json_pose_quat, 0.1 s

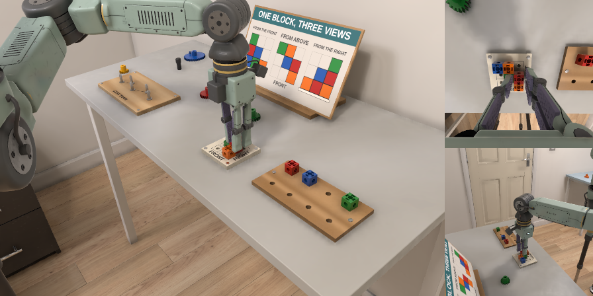R 646 76 48, 0 0 -100, 23 -97 0, 26. Camera 369 -553 475, 30 78 -55, 91 -41 -8
{"arm": {"position": [0.646, 0.076, 0.048], "rotation": [0.000, -0.993, -0.116, 0.000], "gripper": 0.026}}

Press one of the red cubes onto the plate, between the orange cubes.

{"arm": {"position": [0.646, 0.076, 0.057]}}
